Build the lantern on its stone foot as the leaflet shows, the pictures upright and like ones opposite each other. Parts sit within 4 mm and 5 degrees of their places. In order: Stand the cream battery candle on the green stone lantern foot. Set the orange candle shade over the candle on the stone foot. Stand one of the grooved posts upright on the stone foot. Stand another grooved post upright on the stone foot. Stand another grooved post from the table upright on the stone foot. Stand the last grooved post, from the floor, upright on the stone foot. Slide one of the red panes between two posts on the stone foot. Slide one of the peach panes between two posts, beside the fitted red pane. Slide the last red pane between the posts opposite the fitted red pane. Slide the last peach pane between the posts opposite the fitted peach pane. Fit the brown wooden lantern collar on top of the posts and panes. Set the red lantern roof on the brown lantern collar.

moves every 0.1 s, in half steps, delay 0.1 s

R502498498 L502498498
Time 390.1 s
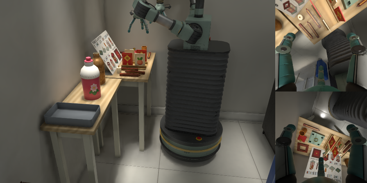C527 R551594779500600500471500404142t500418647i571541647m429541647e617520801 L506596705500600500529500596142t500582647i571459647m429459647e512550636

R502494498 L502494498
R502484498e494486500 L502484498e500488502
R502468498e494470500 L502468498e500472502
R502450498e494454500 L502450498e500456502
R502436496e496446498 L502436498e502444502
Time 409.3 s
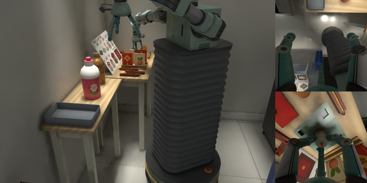C527 R500659781503600501520500402029t500478645i521512646m481511645e518574718 L484564532500600500463500593142t500582647i571459647m429459647e531518480

hold
Rt500508497i485493493m512496495
R502494496t500502499i496498499m503499499
Rt500499500i501500500m499500500
R502492496t500498500i502501500m498501500
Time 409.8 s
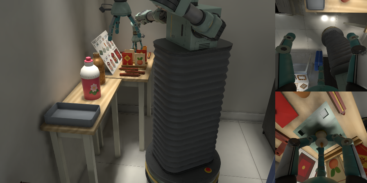C527 R500659781503600501520500402031t500477645i522512646m480512646e518574718 L484564531500600500463500593142t500582647i571459647m429459647e531518480

R504488496t500497500i502502500m497502500
R504482496t500495500i504503500m495503500
R504462496t500494501m495503501
R504444496500502500500t500495501i503502500
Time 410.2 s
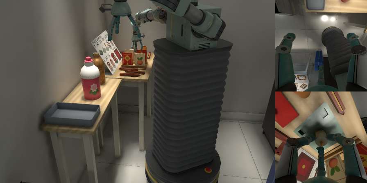C527 R500658781503600501520500402040t500473646i525515647m476514646e518572719 L484564532500600500463500593142t500582647i571459647m429459647e531518480

R501438484m497501501e543418520 Le496502504
R496442470t500498500m498501500e551412519
R486446455
R475444445t500499500
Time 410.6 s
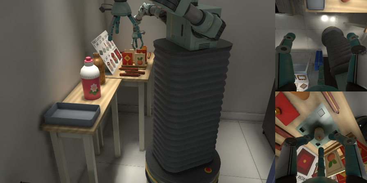C527 R501650779504600500518500402047t500469646i527516647m473516647e525560722 L484564532500600500463500593142t500582647i571459647m429459647e531518480

R466450422
R460452398500498500500
R453452377
R449454367
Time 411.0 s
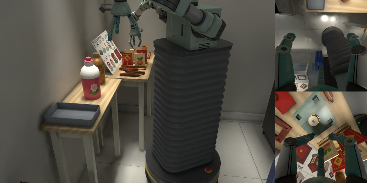C527 R494641764504600501519501402047t500468646i527516647m472516646e533541722 L484564532500600500463500593142t500582647i571459647m429459647e531518480

R449472365
R453498369
R464540396
R476572429
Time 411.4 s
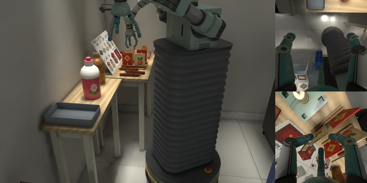C527 R486640743504600502519501402047t500468646i527516647m472516646e531533720 L484564531500600500463500593142t500582647i571459647m429459647e531518480

R488582461
R497570482
R503564484t500495503
R503562484t500493505
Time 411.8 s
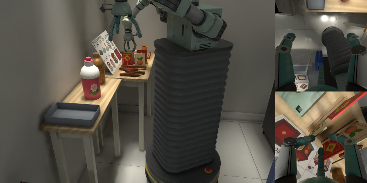C527 R484645740502600505518505402044t500473642i527516647m472516646e528536720 L485564531500600500464500593142t500582647i571459647m429459647e530518480

Rt500492507
Rt500491508
Rt500489509
Rt500487510
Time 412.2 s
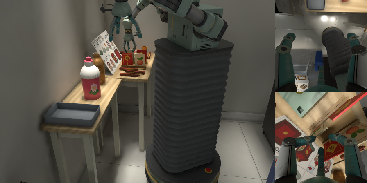C527 R484645740501600508518508402043t500474641i527516647m472516646e527536720 L485564530500600500464500593142t500582647i571459647m429459647e530518481

R498506506498500500500t500483510i502501500m498501500
Rt500481509
Rt500480507
Rt500484504
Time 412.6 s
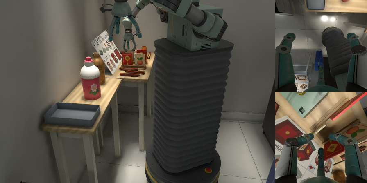C527 R483644741501599510517510402051t500465649i529517647m471517646e527534719 L484564531500600500463500593142t500582647i571459647m429459647e530518481

Rt500496500
R506492500498500500500t500508497
Rt500511496
Rt500510496i499499500m502499500
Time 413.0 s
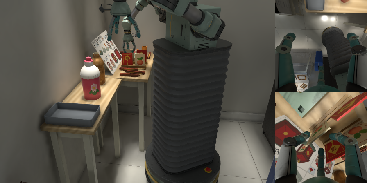C527 R483647741502600508518507402054t500462649i529517647m470517646e527535720 L484564532500600500463500593142t500582647i571459647m429459647e531518480

R502486498t500506498
R500476502
R500460502 L500500502
R504446500i499500500
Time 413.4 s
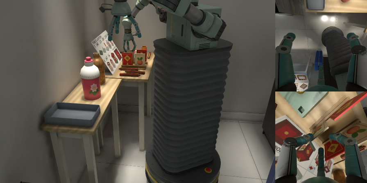C527 R483644741502600508518507402049t500467647i528516647m472516646e528535719 L484564531500600500463500593142t500582647i571459647m429459647e531518480

R515434483
R528424464
R541426442
R548432431
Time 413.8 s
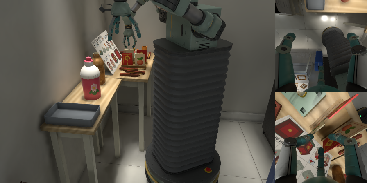C527 R486633737502600508518507402048t500468647i528516647m472516646e533523717 L484564531500600500463500593142t500582647i571459647m429459647e531518480

R544446434
R537460448
R524474467e519476491
hold
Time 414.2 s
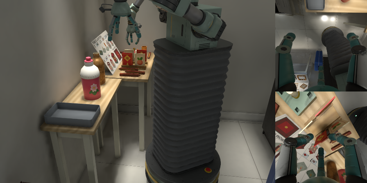C527 R492626728501600508518508402048t500468647i528516647m472516646e536515713 L484564531500600500463500593142t500582647i571459647m429459647e531518480

hold
hold
L504498498
hold
hold
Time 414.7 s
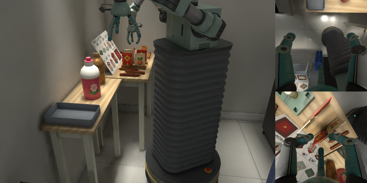C527 R493625727502600508518507402048t500468647i528516647m472516646e538513713 L484564532500600500463500593142t500582647i571459647m429459647e530518480

hold
hold
R502498500
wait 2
R504498500 B499499498
B494492491
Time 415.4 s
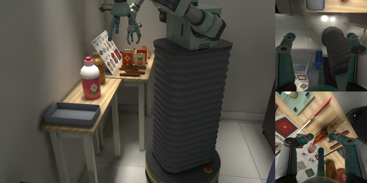C527 R493625727502600508518507402048t500468647i528516647m472516646e538513713 L484564532500600500463500593142t500582647i571459647m429459647e531518480

R504498500 B486482479
B478471465
B470462454
B465455446
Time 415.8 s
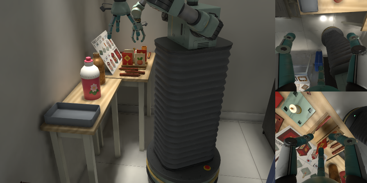C527 R506624743503600508510508401048t500468647i528516647m472516646e548513723 L483565547500600501470499595142t500582647i571459647m429459647e527518491

B461452442
B461452441
B463454443
B467459449
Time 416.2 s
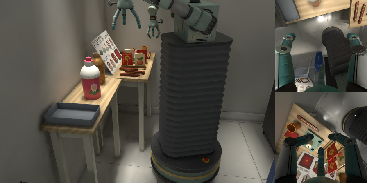C527 R547626783503600506492507401048t500468647i528516647m472516646e587513756 L488564597500600499489501599142t500582647i571459647m429459647e519518534

B473466459
B481476471
B490487484
hold
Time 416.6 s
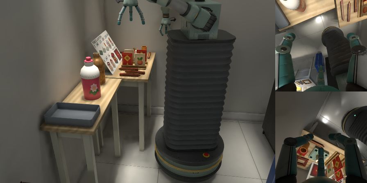C527 R569625798504600506483507402048t500468647i528516647m472516646e605513767 L493564618500600499498501600142t500582647i571459647m429459647e519518550

hold
hold
hold
hold
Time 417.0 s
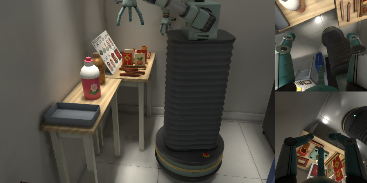C527 R568624797505600507483508402048t500468647i528516647m472516646e606513768 L492565616500600500498500600142t500582647i571459647m429459647e519518552

hold
hold
hold
hold
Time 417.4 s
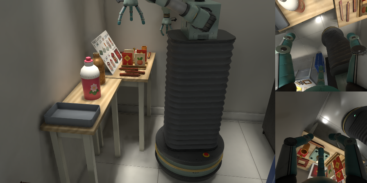C527 R569625798504600506482507402048t500468647i528516647m472516646e607514769 L493564618500600500498500600142t500582647i571459647m429459647e518518553

hold
hold
hold
hold
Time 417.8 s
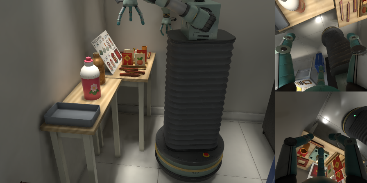C527 R569625798504600507483507402048t500468647i528516647m472516646e607513768 L493564617500600500498500600142t500582647i571459647m429459647e518518553

Re508510504
Re526522507
Re539534510
Re545542513 L502498496
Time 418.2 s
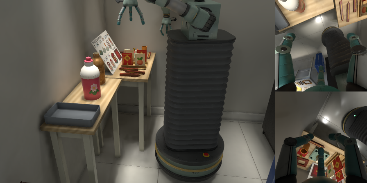C527 R569625798504600506483507402048t500468647i528516647m472516646e608514769 L493564617500600500498500600142t500582647i571459647m429459647e519518553

Re545548513
Re545548511
Re543552510
Re541554510
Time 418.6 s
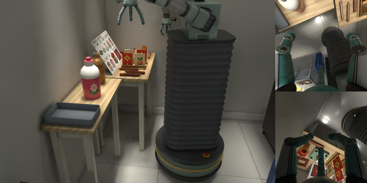C527 R569625798504600506483507402048t500468647i528516647m472516646e618523771 L493564617500600500498500600142t500582647i571459647m429459647e519518553

Re537556510
Re536556508
Re532558508
Re528560508
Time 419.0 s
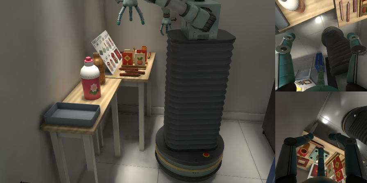C527 R569625798504600506483507402048t500468647i528516647m472516646e623530772 L493564617500600500498500600142t500582647i571459647m429459647e518518553

Re528560506
Re522558505
hold
hold
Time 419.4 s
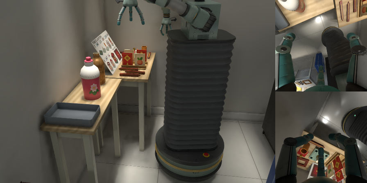C527 R569625798504600506483507402048t500468647i528516647m472516646e629540772 L493564617500600500498500600142t500582647i571459647m429459647e518518553

hold
hold
R486502503500498500500t500497500i503502500m497502500
R465512510t500488500i510506500m490506500
R431524522498494502500t500489500e430536532
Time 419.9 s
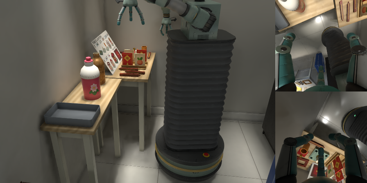C527 R569625798504600507483507402049t500467647i528516647m472516646e629542773 L493564617500600500498500600142t500582647i571459647m429459647e518518553

R402536531496492502500
R380544539496490504500
R367550543496488504500
R361552542496488504500i501500500
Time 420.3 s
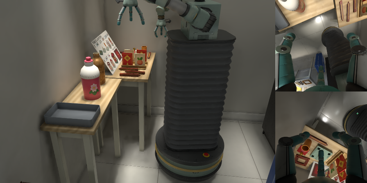C527 R555631803503600504487505401070t500457647i537522647m463522646e616548778 L493564617500600500498500600142t500582647i571459647m429459647e518518553

R361552542496488504500
R366548541496490504500
R378546537496490504500
R406542529498492504500
